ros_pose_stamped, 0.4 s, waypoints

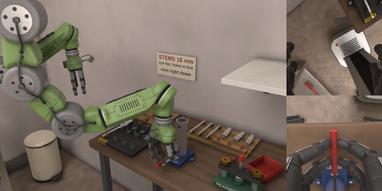R 399 -398 53, -1 0 -100, -10 99 0, 6, tips 18 -11 146, 18 11 146, -18 11 146, -18 -11 146. L 375 107 215, 3 -10 -99, -50 -86 7, 126, tips 18 74 147, 18 -74 147, -18 -74 147, -18 74 147. Base. Camera -153 -905 603, 63 68 -37, 73 -69 -4
right_pose: {position: {x: 0.3992, y: -0.3977, z: 0.0529}, orientation: {x: 0.051, y: -0.999, z: -0.001, w: 0.004}}
right_gripper: {position: 0.0060}
right_thumb: {thumb_x: 0.0184, thumb_y: -0.0110, thumb_z: 0.1461}
right_index: {index_x: 0.0184, index_y: 0.0110, index_z: 0.1461}
right_middle: {middle_x: -0.0184, middle_y: 0.0109, middle_z: 0.1463}
right_ring: {ring_x: -0.0184, ring_y: -0.0110, ring_z: 0.1463}
left_pose: {position: {x: 0.3749, y: 0.1068, z: 0.2153}, orientation: {x: 0.965, y: -0.258, z: 0.027, w: 0.045}}
left_gripper: {position: 0.1261}
left_thumb: {thumb_x: 0.0184, thumb_y: 0.0740, thumb_z: 0.1466}
left_index: {index_x: 0.0184, index_y: -0.0741, index_z: 0.1465}
left_middle: {middle_x: -0.0184, middle_y: -0.0741, middle_z: 0.1465}
left_ring: {ring_x: -0.0184, ring_y: 0.0741, ring_z: 0.1465}
base: {forward: 0.0000, left: 0.0000, turn_left: 0.000}

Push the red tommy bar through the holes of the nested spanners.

right_pose: {position: {x: 0.4173, y: -0.3961, z: 0.0535}, orientation: {x: 0.051, y: -0.999, z: -0.001, w: 0.003}}
right_gripper: {position: 0.0000}
right_thumb: {thumb_x: 0.0184, thumb_y: 0.0031, thumb_z: 0.1397}
right_index: {index_x: 0.0184, index_y: -0.0095, index_z: 0.1360}
right_middle: {middle_x: -0.0184, middle_y: -0.0101, middle_z: 0.1353}
right_ring: {ring_x: -0.0184, ring_y: 0.0105, ring_z: 0.1355}
left_pose: {position: {x: 0.3749, y: 0.1070, z: 0.2152}, orientation: {x: 0.965, y: -0.258, z: 0.028, w: 0.045}}
